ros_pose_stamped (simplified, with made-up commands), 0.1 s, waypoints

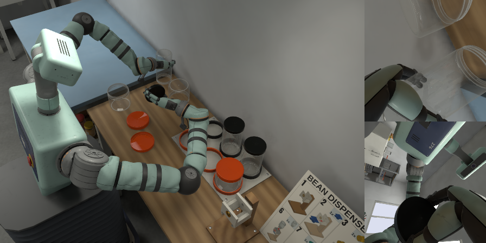R 457 17 246, 4 99 -12, -84 10 54, 79, tips 13 -7 104, 18 86 105, 3 84 106. L 662 305 127, 51 74 -45, -81 58 3, 72, tips 13 3 105, 18 -83 105, 3 -80 105. Base. Camera 7 -872 1173, 37 57 -74, 84 -54 0
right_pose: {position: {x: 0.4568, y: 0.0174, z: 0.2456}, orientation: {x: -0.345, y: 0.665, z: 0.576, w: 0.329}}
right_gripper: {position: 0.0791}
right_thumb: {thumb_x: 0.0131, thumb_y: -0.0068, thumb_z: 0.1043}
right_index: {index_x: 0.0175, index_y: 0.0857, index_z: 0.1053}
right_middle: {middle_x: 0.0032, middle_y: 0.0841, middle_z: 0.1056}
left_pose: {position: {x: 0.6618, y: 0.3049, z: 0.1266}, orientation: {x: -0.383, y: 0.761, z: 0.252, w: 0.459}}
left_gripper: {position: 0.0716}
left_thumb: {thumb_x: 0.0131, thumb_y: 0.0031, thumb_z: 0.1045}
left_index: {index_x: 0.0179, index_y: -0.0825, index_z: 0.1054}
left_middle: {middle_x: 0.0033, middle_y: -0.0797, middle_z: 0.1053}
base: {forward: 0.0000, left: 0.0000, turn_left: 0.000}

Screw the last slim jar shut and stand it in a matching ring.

right_pose: {position: {x: 0.4526, y: 0.0187, z: 0.2542}, orientation: {x: -0.478, y: 0.586, z: 0.479, w: 0.445}}
right_gripper: {position: 0.0648}
right_thumb: {thumb_x: 0.0143, thumb_y: 0.0412, thumb_z: 0.1013}
right_index: {index_x: 0.0169, index_y: 0.0571, index_z: 0.1073}
right_middle: {middle_x: 0.0047, middle_y: 0.0611, middle_z: 0.1036}
left_pose: {position: {x: 0.6428, y: 0.3126, z: 0.1260}, orientation: {x: -0.464, y: 0.781, z: 0.256, w: 0.330}}
left_gripper: {position: 0.0571}
left_thumb: {thumb_x: 0.0154, thumb_y: -0.0437, thumb_z: 0.1000}
left_index: {index_x: 0.0168, index_y: -0.0527, index_z: 0.1059}
left_middle: {middle_x: 0.0041, middle_y: -0.0573, middle_z: 0.1021}
base: {forward: -0.0002, left: -0.0003, turn_left: 0.000}
